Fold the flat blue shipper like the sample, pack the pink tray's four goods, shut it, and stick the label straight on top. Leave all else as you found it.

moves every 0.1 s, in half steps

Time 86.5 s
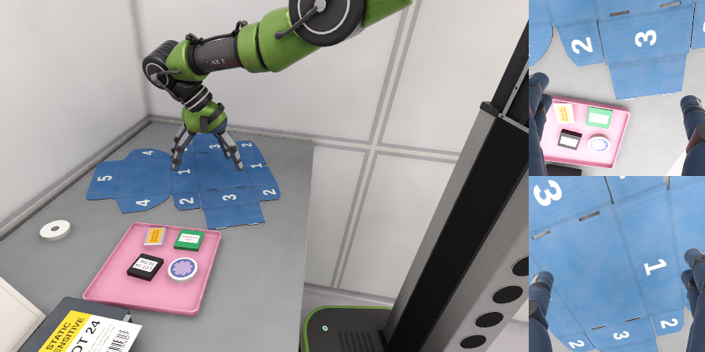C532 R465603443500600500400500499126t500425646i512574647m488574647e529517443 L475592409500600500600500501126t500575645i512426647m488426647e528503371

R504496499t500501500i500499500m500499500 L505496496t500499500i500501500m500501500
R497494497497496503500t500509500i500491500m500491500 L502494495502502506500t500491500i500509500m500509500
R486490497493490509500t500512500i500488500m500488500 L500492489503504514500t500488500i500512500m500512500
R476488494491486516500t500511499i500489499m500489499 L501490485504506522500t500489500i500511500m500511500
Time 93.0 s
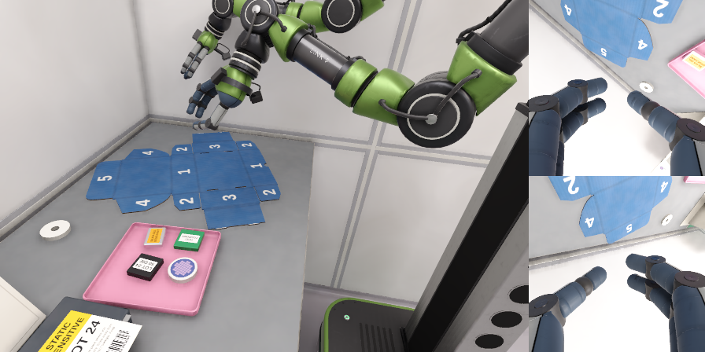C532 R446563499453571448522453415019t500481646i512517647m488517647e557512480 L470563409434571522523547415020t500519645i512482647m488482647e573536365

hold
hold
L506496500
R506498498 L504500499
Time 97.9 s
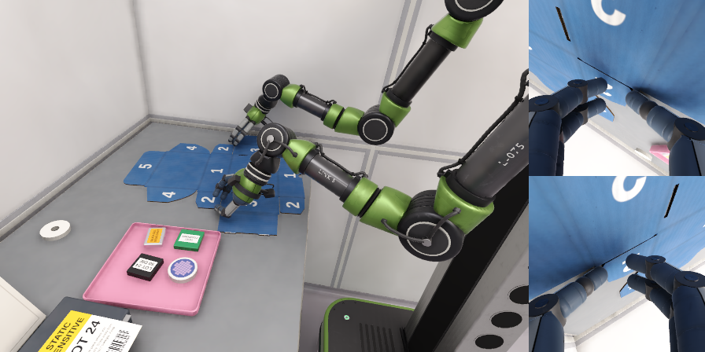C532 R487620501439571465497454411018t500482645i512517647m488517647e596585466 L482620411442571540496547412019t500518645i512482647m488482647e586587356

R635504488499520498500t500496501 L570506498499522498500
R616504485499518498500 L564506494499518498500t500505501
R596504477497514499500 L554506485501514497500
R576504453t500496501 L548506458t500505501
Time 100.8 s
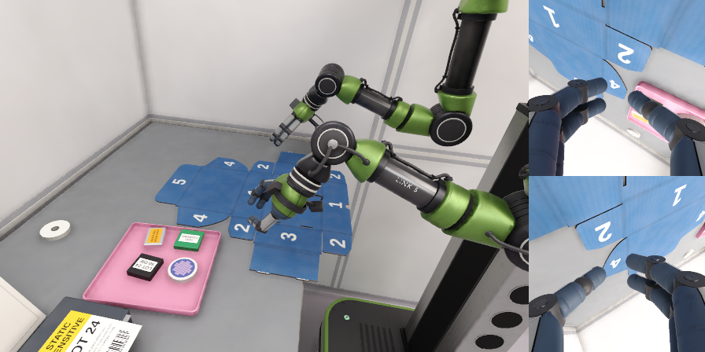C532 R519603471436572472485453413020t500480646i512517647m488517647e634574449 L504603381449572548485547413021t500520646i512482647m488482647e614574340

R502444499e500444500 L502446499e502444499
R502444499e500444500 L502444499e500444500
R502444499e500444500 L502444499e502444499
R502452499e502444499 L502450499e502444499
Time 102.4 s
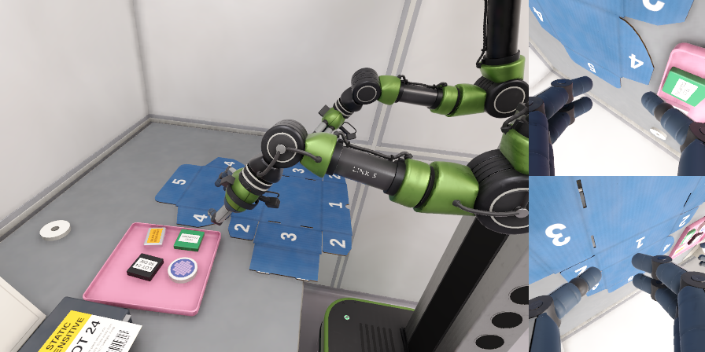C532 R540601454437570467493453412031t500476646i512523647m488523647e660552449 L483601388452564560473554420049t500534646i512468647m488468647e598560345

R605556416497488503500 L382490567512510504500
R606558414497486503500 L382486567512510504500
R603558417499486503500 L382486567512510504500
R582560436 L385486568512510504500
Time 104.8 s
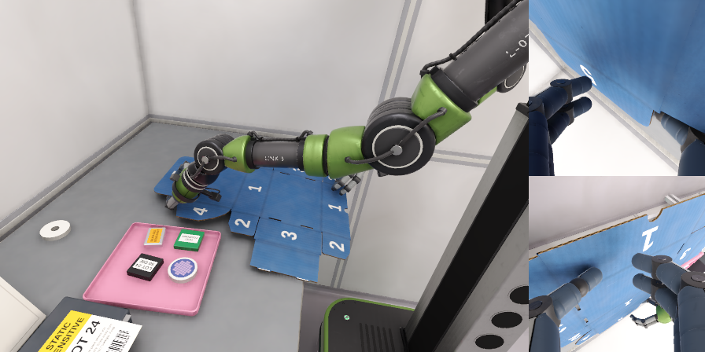C532 R564620435439569460503451413030t500476645i512523647m488523647e671543475 L452616421456554572462562431050t500535646i512467647m488467647e559547362

R473460513502500510500t500484500i500512500m500512500
R447466518502500523500t500483500i500516500m500516500
R419476523503498535500t500488500
R402488525504498543500
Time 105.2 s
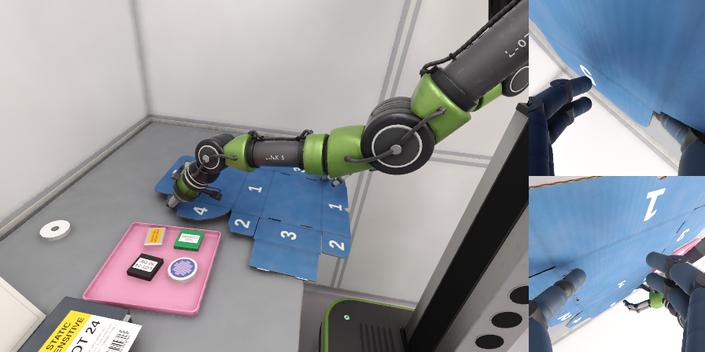C532 R554615438431561460510453412062t500459645i512538647m488538647e673543468 L452616421456554572462562431051t500535646i512467647m488467647e559547362

R404496524506498543500t500499501 Lt500499499
R418508521506498536500
R448520514503500525500
R472530506 L502492499502502499500
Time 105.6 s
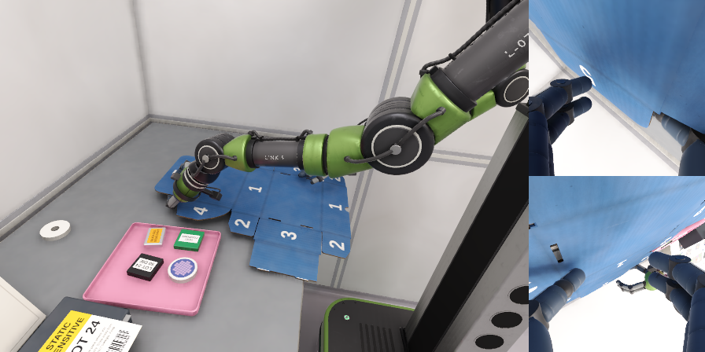C532 R542616441422548460518457411064t500459646i512539647m488539647e668548460 L452616421457554572462562431050t500534645i512467647m488467647e559547362

R492526501 L502458495508506493500
R500516500t500500499 L505418490516514487500
L506386489523518482500t500500501
Rt500497500 L510374487525520482500
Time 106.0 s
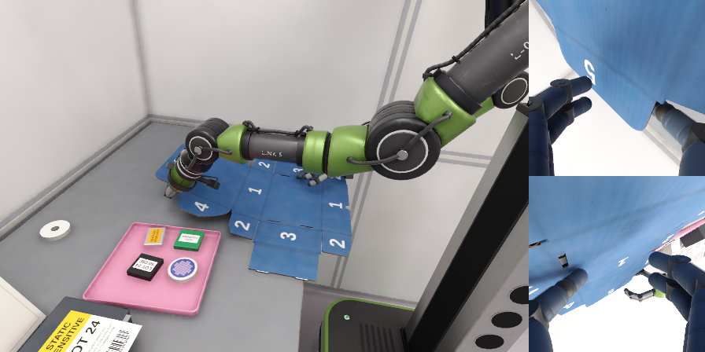C532 R540618442420546461520459411061t500462645i512540647m488540647e666549459 L453604420465550579463570439051t500535646i512467647m488467647e559548359

Rt500496500 L521372488520518479500
L532374488515516479500
Rt500495501 L542376488510512477500
Rt500494501 L551380489507510478500
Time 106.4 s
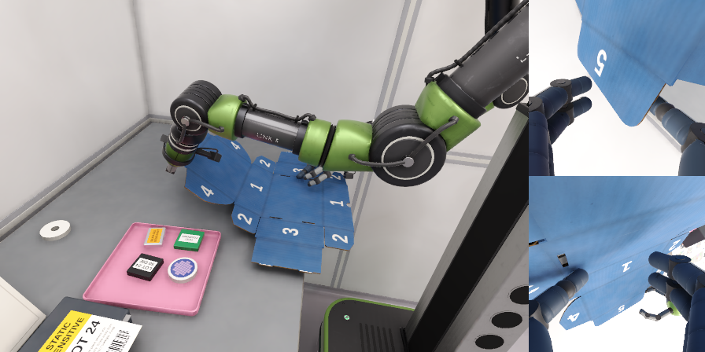C532 R540618442420546461519459411060t500462645i512540647m488540647e666549459 L458584418477546586467579448051t500536646i512467647m488467647e559548356

Rt500493501 L565390485505506481500
Rt500492501 L579402482503504486500t500498499
L592414481t500497499
Rt500491501 L602420482
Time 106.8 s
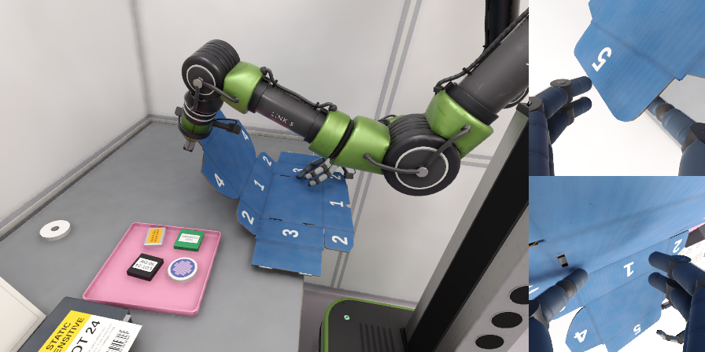C532 R540618442420546461520459411061t500462645i512540647m488540647e666549459 L471568416482546587472582450050t500534645i512467647m488467647e564551354

Rt500491501 L607424482501500497500
R504510499t500490501 L609428483501500497500
L611438482
L616448483
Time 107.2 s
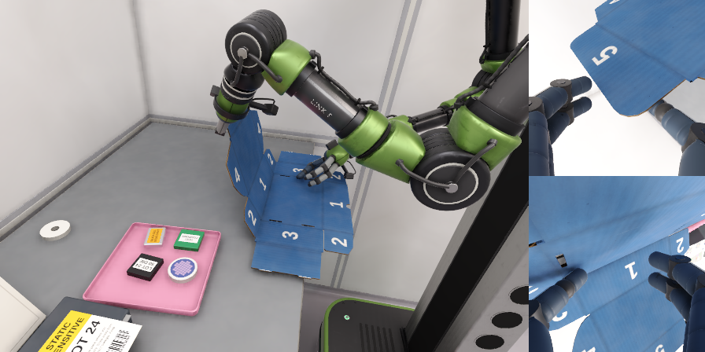C532 R540618442420546461520459411061t500461646i512540647m488540647e666549459 L488557413482546587473582450050t500534645i512467647m488467647e575555352

Rt500490500 L621464481498500501500
Rt500489500 L626476483
L626490483496502501500
L625502486497504497500
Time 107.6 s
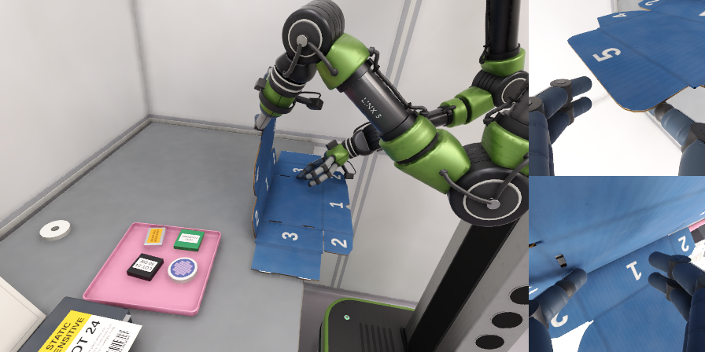C532 R540618442420546461520459411062t500461645i512540647m488540647e666549459 L508553410481548586472581449050t500534645i512467647m488467647e590559348

Rt500488500 L624520488494506490500
L619536492492508484500
L609554498484510481500
Rt500488500 L598570503478512481500
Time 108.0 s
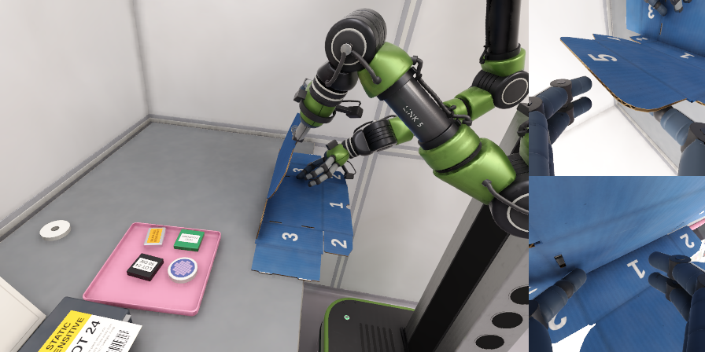C532 R541618441420546461520459411063t500460645i512540647m488540647e666549459 L528559408489554584476580445049t500533645i512467647m488467647e604560343

L585586510471512481500
L572598513470512484500t500501501
L550608517473510485500
Rt500487500 L527614520476508488500
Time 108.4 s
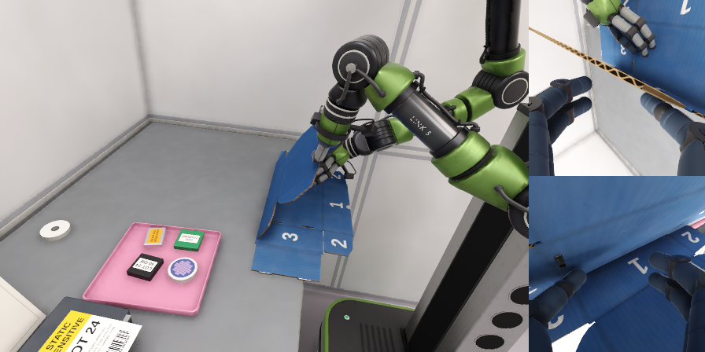C532 R541618441420546461520459411063t500460645i512540647m488540647e666549459 L539575410499567574480573435049t500533646i512467647m488467647e610559340

L506616521481504490500t500502500
L492610523484502493500
L479596523486498497500
L472580522487498499500
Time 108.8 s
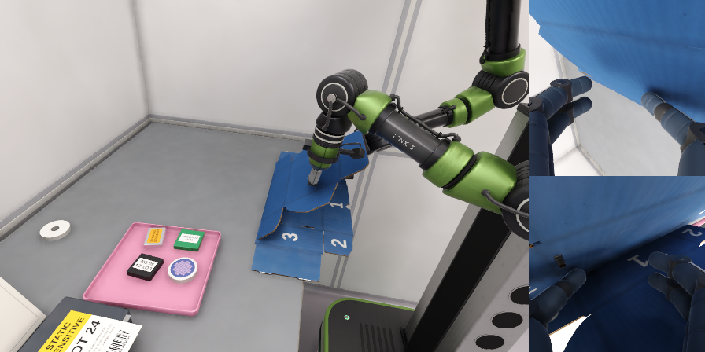C532 R541618441420546461520459411063t500460645i512540647m488540647e666549459 L538593414503573568482567428049t500533646i512467647m488467647e609560340

Rt500487500 L477552518490498502500
Lt500502500
Rt500486500 L495512504498498501500t500503500
hold
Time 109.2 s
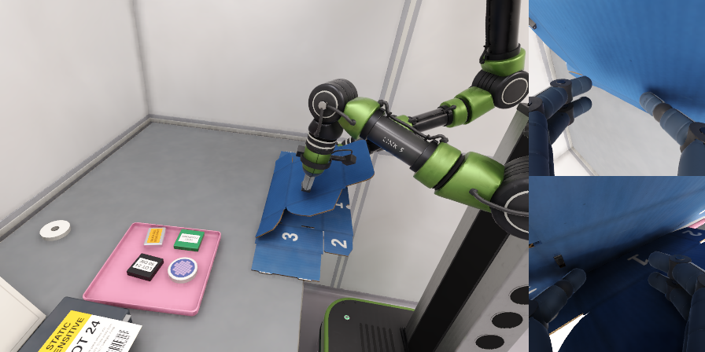C532 R541618441420546461520459411063t500460645i512540647m488540647e666549459 L536598415502576566482565426048t500532645i512467647m488467647e606560342

Lt500505501
hold
Rt500486500 Lt500506501
hold
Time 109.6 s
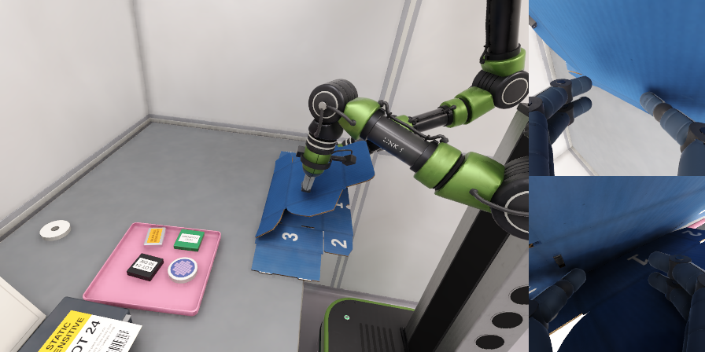C532 R541618441420546461520459411063t500459645i512540647m488540647e666549459 L536598415502575566482565426048t500532645i512467647m488467647e606560342

L492490486502498499500t500497501i500505500m500505500
L477472457506496498500t500496501
L463454433509494495500t500496500i500505500m500505500
L455442417512492493500t500497499i500503499m500503499
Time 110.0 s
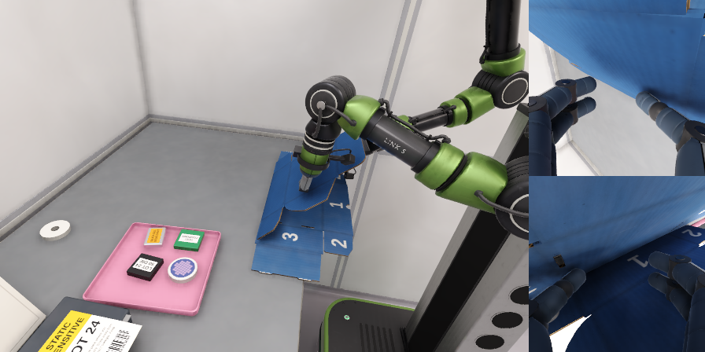C532 R541618441420546461520459411063t500459646i512540647m488540647e666549459 L532593408501573568485567428039t500528646i512472647m488472647e607560342

L443444419512490493500t500489497i500509498m500509498
L427452430512486491500t500480493i500516495m500516495
Rt500486500 L414462444509482490500t500473488i500522493m500522493
L402472452508480488500t500478490i500519494m500519494
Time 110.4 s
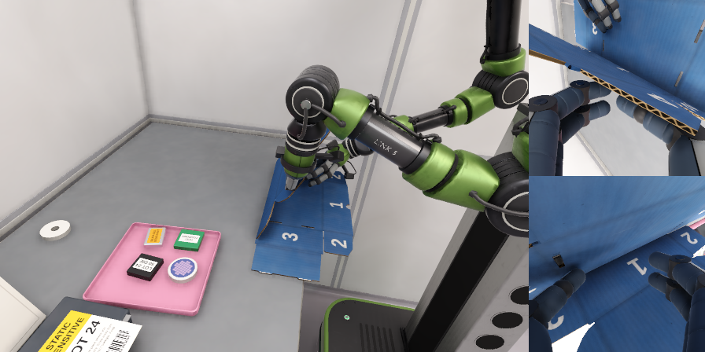C532 R541618441420546461520459411063t500459646i512540647m488540647e666549459 L520585397499569573494573431000t500504637i512490641m488490641e602560344

L393482462508476488500t500491497i500510498m500510498
L390496472506474487500t500494500i500508499m500508499
R501500502498500494500t500504501i500492500m500492500 L388508482504472488500t500498502i500505500m500505500
R501484502497500493500t500511500i500488500m500488500 L386520489502470489500t500502503i500501501m500501501
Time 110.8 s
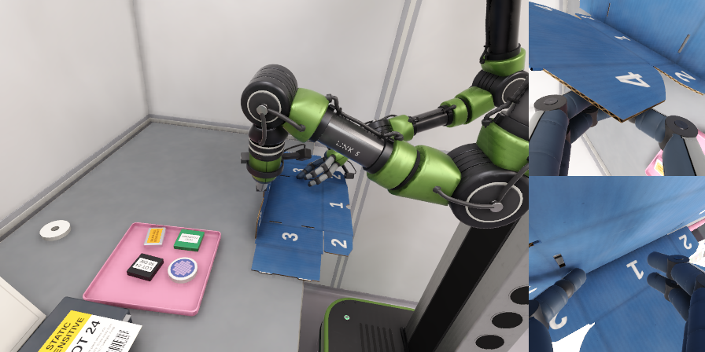C532 R541618442421547461519459411058t500460646i512536647m488536647e666549459 L503585392494566575509575434000t500501638i512494642m488494642e588559347

R495474498498500484500t500512500i500488500m500488500 L391528489501468487500t500507505i500498502m500498502
R487474488495500472500t500513499i500488500m500488500 L403538482501464487500t500515507i500491504m500491504
R484484481495500459500t500510500i500492500m500492500 L423550468502462484500
R482492475494500453500t500508497i500493498m500493498 L442564452504458481500
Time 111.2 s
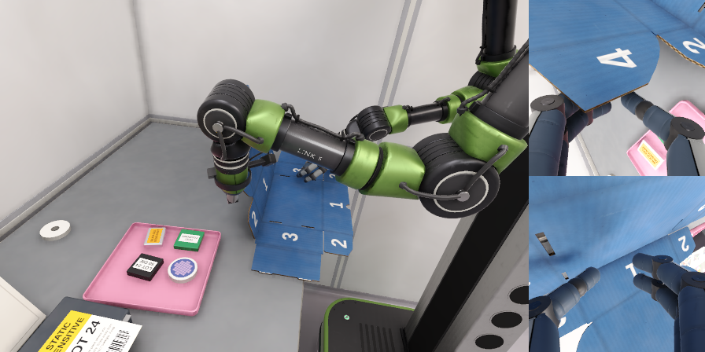C532 R538615440429558461512454412030t500476646i512523647m488523647e663550459 L487591389485566573528574439011t500514645i512487646m488487646e575556348

R482496475495498448500t500503500i500497500m500497500 L460574442502458478500
R480498476495498448500t500506499i500495499m500495499 L471580443504456477500
R480500476495498448500t500515495i500488497m500488497 L487580460504456477500
R480500476495498448500t500502500i500498500m500498500 L509580490504454477500
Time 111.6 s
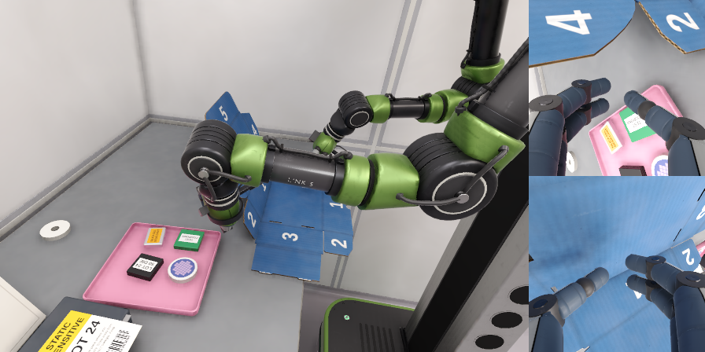C532 R536615437445573459500451413016t500483644i512517645m488517645e651555457 L482603381477567571548571449014t500516645i512485647m488485647e572555346

R479500478495500448500t500508497i500493498m500493498 L530576523502454478500
R479498478495500448500t500493503i500505502m500505502 L549576548503454480500
R479500480496500450500 L547560550502462484500
R480504482496498452500 L535538534
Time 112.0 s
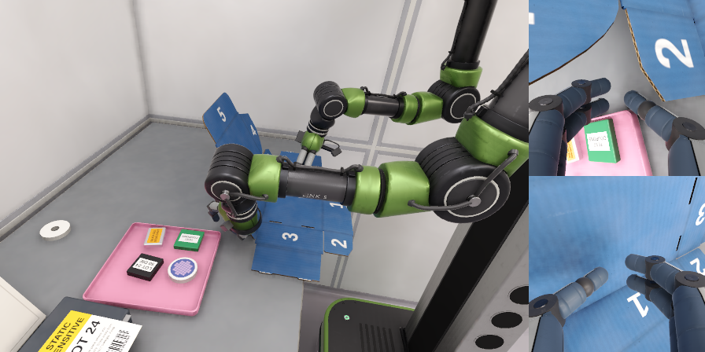C532 R532616433471585456485451414019t500482645i512518646m488518646e634559454 L488616387467569564568564466014t500516645i512485647m488485647e578557347

R485512484498498462500
R489526489499500475500 L506504504501496497500
R498528494499500487500
R501522497
